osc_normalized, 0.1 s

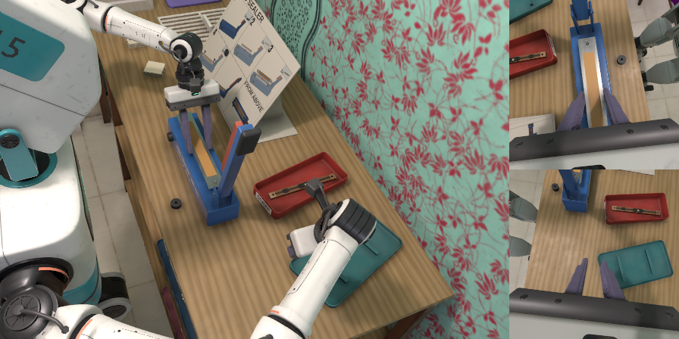R 539 -177 164, 0 38 -93, 100 0 0, 29. L 439 221 93, 1 -38 -93, -100 -4 0, 41. Base. Camera 183 -594 1028, 30 57 -76, 93 -36 10

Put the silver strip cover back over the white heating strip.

[0.000, 0.000, 0.000, 0.000, 0.000, 0.000, 0.55, 0.000, -0.001, -0.019, 0.000, 0.000, 0.000, 0.98, 0.000, 0.000, 0.000]
